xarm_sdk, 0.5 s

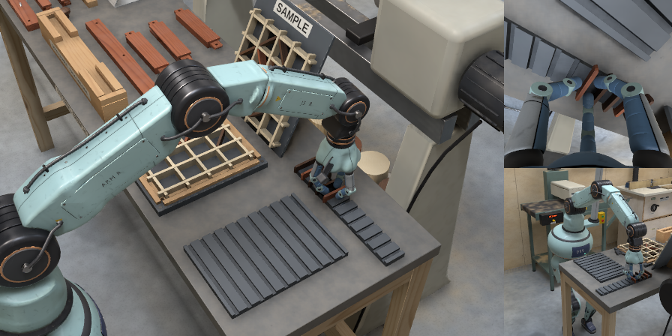R 622 -53 32, 0 0 -100, 1 100 0, 21, tips 0 -19 146, 16 9 147, -16 10 147. Base. Camera -65 -781 1092, 38 59 -71, 84 -55 -1
arm.set_servo_cartesian([621.6, -52.7, 32.1, -179.8, -0.2, 179.4])
arm.set_gripper_position(127)
arm.move_thumb(0.0, -18.8, 146.3)
arm.move_index(16.1, 9.3, 146.6)
arm.move_middle(-15.9, 9.5, 147.0)
base.move(0.0, 0.0, 0.0)

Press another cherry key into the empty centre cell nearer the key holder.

arm.set_servo_cartesian([621.5, -52.8, 30.2, -179.8, -0.2, 179.4])
arm.set_gripper_position(65)
arm.move_thumb(0.0, -14.8, 146.3)
arm.move_index(12.1, 6.3, 146.6)
arm.move_middle(-10.9, 6.5, 147.0)
base.move(-0.1, -0.2, 0.0)
